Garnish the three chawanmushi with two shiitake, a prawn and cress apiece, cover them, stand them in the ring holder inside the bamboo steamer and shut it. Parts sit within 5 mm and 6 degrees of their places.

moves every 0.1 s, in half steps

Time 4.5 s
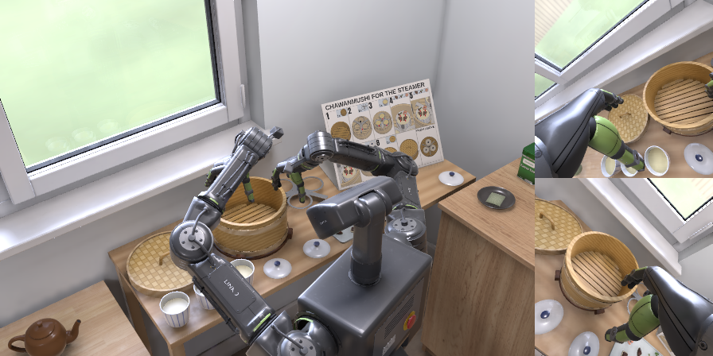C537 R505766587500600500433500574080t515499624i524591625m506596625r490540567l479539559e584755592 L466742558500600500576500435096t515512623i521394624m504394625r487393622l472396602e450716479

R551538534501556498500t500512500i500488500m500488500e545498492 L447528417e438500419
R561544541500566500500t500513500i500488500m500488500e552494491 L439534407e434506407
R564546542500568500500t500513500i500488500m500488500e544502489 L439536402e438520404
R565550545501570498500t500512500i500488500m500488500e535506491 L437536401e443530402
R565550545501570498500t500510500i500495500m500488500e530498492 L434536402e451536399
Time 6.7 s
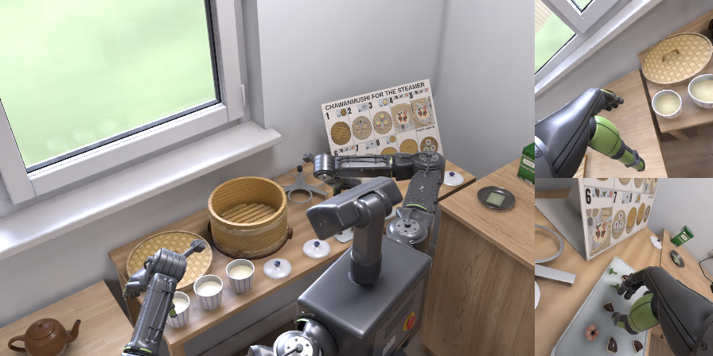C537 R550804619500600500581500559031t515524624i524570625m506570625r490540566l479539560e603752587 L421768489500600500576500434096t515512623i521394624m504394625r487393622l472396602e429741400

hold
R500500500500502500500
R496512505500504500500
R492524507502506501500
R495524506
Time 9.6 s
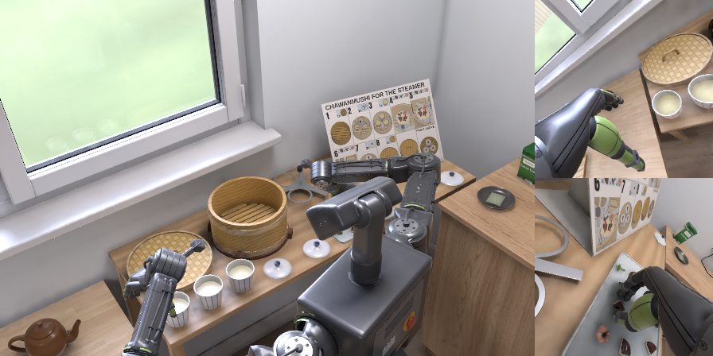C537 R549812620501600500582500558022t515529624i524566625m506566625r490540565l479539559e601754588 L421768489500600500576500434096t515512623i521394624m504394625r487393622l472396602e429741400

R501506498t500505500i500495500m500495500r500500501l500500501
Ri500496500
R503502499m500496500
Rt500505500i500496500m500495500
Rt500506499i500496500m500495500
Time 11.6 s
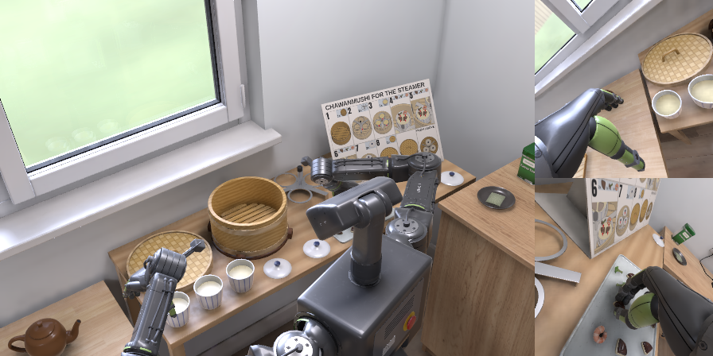C537 R549807620501600500582500558009t515534624i524557625m506558626r490541563l479539557e601753588 L421768490500600500576500434096t515512623i521394624m504394625r487393622l472396602e429741400

R499436497e500474500 Le500500500
R497432497500498500500e498454499 Le500500500
R495430496e499442497
R488426488500496500500e491430496
R477418474500490500500e485424493
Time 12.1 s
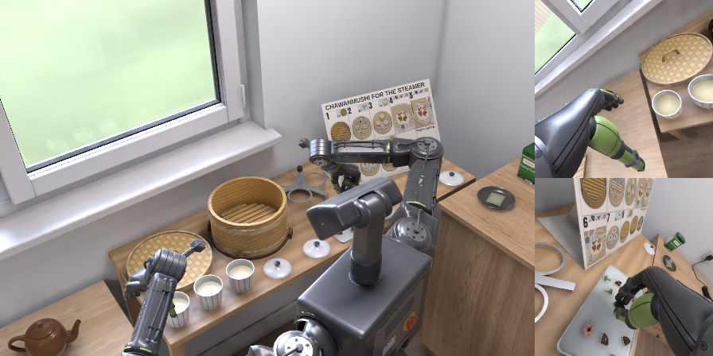C537 R547789618500600500580500560009t515534624i524557625m506558626r490541563l479539557e600740587 L421768490500600500576500434096t515512623i521394624m504394625r487393622l472396602e429741400

R463418461500484500500e479428493
R443434441500476500500e464440497
R425456427500470500500e452452500
R418476419500466500500e439452499
R415490416500464500500e431444493
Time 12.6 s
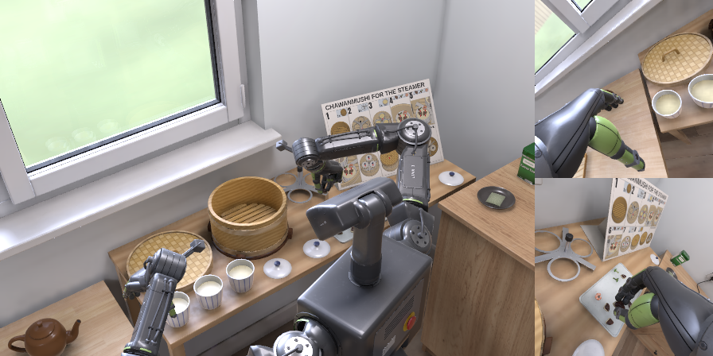C537 R528776600501600500561499579009t515534624i524557625m506558626r490541563l479539557e590724586 L421768489500600500576500434096t515512623i521394624m504394625r487393622l472396602e429741400

R415496416500466500500
R415496416499466502500e420458488
R415496416497464501500e418452478
R415496416497464501500e416456473
R415496416499464502500e416470473
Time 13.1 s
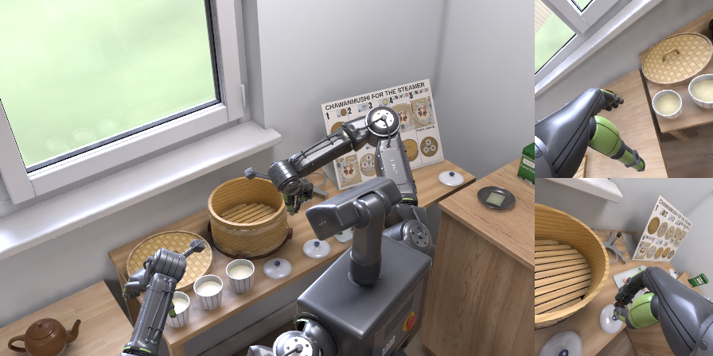C537 R505775577501600501532499595009t515534624i524557625m506558626r490541563l479539557e567710581 L420768489500600500576500434096t515512623i521394624m504394625r487393622l472396602e429741400

R415496416499464502500e414480472
R415496416499464502500e415486468
R417500417499464502500e417490465
R419504417497466501500e421496462
R423518422497468501500e422506463
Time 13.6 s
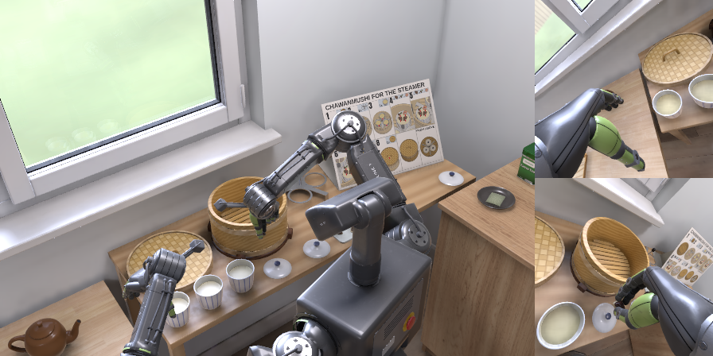C537 R481776554502600501500499600009t515534624i524557625m506558626r490541563l479539557e543707572 L420769489500600500576500434096t515512623i521394624m504394625r487393622l472396602e429741400

R437550436499472502500
R453570454499478502500e435546488
R476570476
R494552493499496502500
R503526499
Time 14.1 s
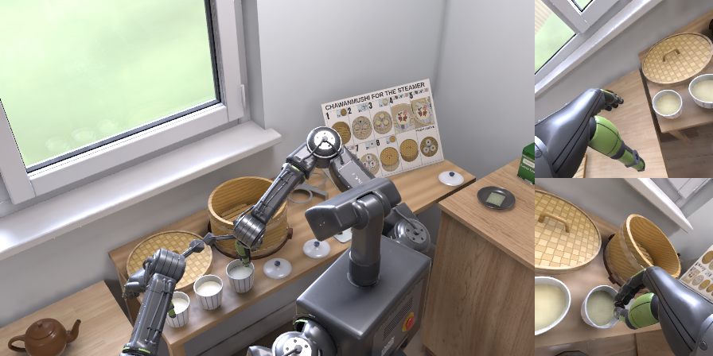C537 R472792546502600500486500599009t515534624i524557625m506558626r490541563l479539557e528716568 L420769489500600500575500434096t515512623i521394624m504394625r487393622l472396602e429741400

hold
hold
hold
hold
hold
R503498503
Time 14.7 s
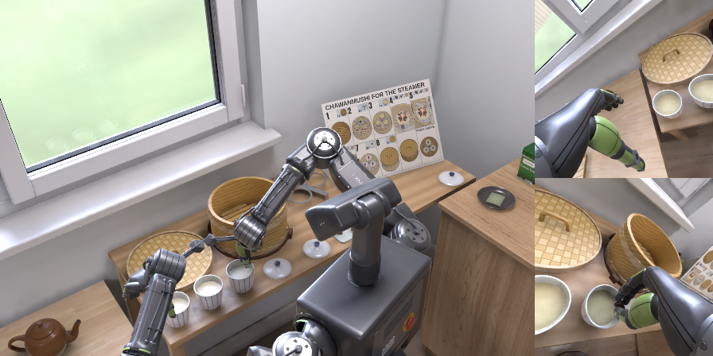C537 R472792546501600500486500599009t515534624i524557625m506558626r490541563l479539557e528716568 L420768489500600500576500434096t515512623i521394624m504394625r487393622l472396602e429741400

R505498504
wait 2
R502498501
hold
R496500494499500502500
R484506477
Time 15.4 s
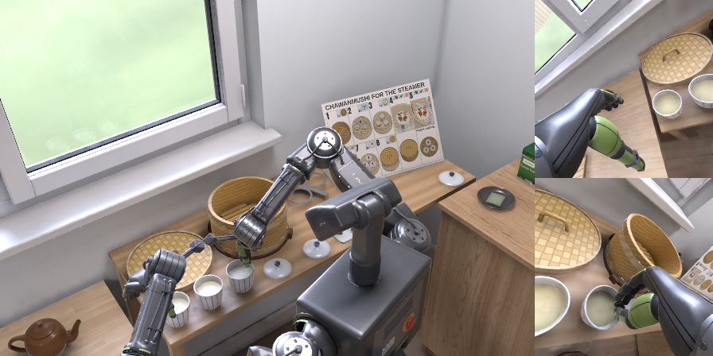C537 R472793546501600500486500599009t515534624i524557625m506558626r490541563l479539557e528716568 L420768489500600500575500434096t515512623i521394624m504394625r487393622l472396602e429741400

R478516470501498503500
R485530480
R494532493496500500500
R500520500483500499500
R504506502473500497500
